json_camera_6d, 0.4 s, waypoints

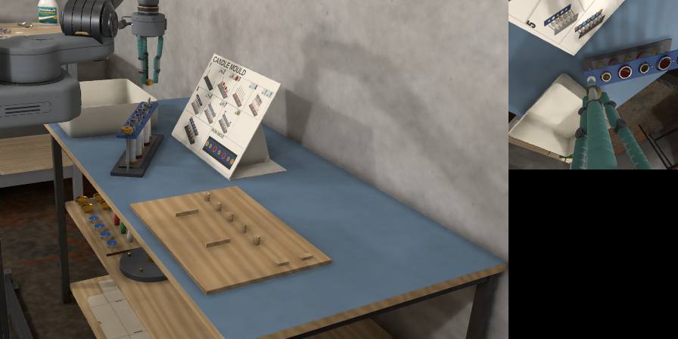R -332 -286 2028, -6 93 36, 47 35 -81, 30. Base. Camera 693, 5 -93 -37
{"arm": {"position": [-0.332, -0.286, 2.028], "rotation": [0.881, -0.123, 0.456, 0.469, 0.348, -0.812], "gripper": 0.030}, "base": [0.000, 0.000, 0.000]}

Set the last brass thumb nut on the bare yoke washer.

{"arm": {"position": [-0.331, -0.282, 2.029], "rotation": [0.882, -0.123, 0.456, 0.468, 0.349, -0.812], "gripper": 0.022}, "base": [0.000, 0.000, 0.000]}
